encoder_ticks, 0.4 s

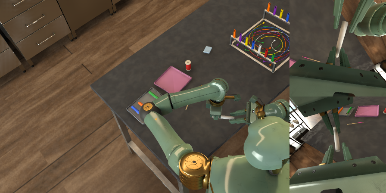R joints 65 19 -73 99 -110 50 -39, 437 127 102, -1 86 -50, 100 1 0, 28. L joints 88 48 -81 116 123 -115 -165, 437 201 109, 0 0 -100, -100 0 0, 14. Torso joints 315. Camera -343 149 1399, 53 26 -81, 23 -96 -16
2790,2270,1217,3177,797,2613,1601,28,3047,2596,1127,3367,3444,734,176,14,315

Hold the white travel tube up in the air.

2793,2265,1217,3175,796,2614,1604,0,3047,2596,1127,3367,3444,734,176,0,315
